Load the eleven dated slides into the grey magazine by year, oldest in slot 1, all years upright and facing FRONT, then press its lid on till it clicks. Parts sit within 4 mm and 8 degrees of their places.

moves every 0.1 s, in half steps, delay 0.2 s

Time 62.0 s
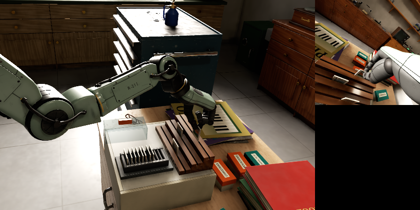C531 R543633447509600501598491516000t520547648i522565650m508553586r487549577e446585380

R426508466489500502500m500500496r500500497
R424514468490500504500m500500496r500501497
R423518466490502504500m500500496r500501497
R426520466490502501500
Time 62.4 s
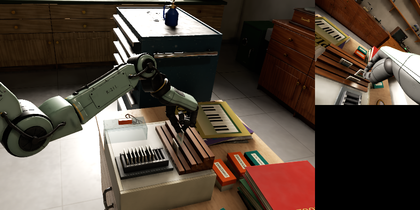C531 R527634440508599494598493516000t520547648i522565649m508553582r487549573e436592374

R435520471490500501500m500500497r500501497
R449518478491500502500
R473514487m500501498r500501498
R493512495
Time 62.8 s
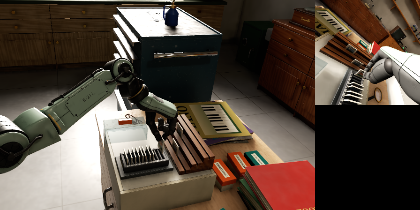C531 R512638433508599488599494516000t520547648i522565649m508553577r487550569e425598367

hold
hold
hold
R496506501502498499500
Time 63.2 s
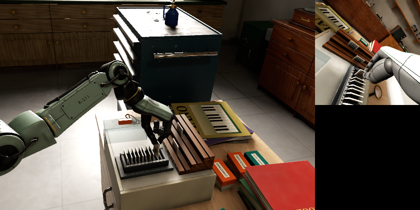C531 R510640432507599486599495516000t520547648i522565649m508554576r487551568e423599365

R491514502502498496500
R494514502503498497500
R498510501506500500500
R502508493511500504500
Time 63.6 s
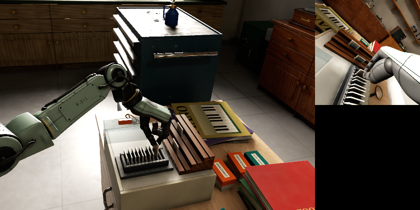C531 R509641432509599487598493517000t520547648i522565649m508554576r487551568e422599364

R502510487518500506500
R502506490514502504500
hold
hold
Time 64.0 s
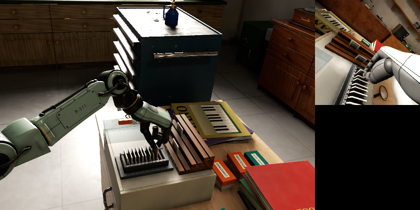C531 R509644431506600497599494516000t520547648i522565649m508554576r487551568e420600361

hold
R503504497503500500500t501504499i501496499
R503506495506500500500t501500500i500499500
R500504494504500502500t500499500i500501500
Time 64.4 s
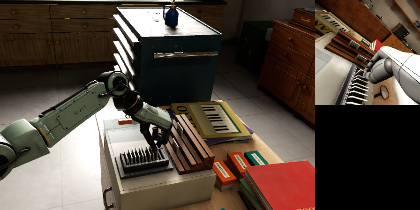C531 R509644431506600498599494516000t520547648i522565650m508554576r487551568e420600360

R499502498
R498500501t500499500i500501500
R500498500t500498500i500501500
R500490500t500495500i499503499
